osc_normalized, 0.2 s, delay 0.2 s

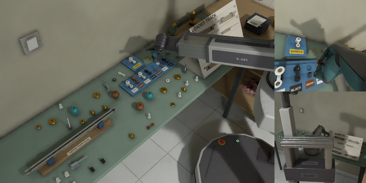R 695 -135 83, 0 -1 -100, 48 -87 0, 3, tips 18 31 104, 18 65 105, 7 34 80, -8 30 73, -18 31 65. Base. Camera 292 1058 1203, 26 -62 -74, -92 -39 0

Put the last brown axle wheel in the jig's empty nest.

[-0.001, 0.001, -0.080, 0.000, 0.000, 0.000, 0.97, 0.000, 0.000, 0.000, 0.000, 0.000, 0.000, 0.000, 0.000, 0.000, 0.000, 0.000, 0.000, 0.000, 0.000, 0.000, 0.000, 0.000, 0.000]
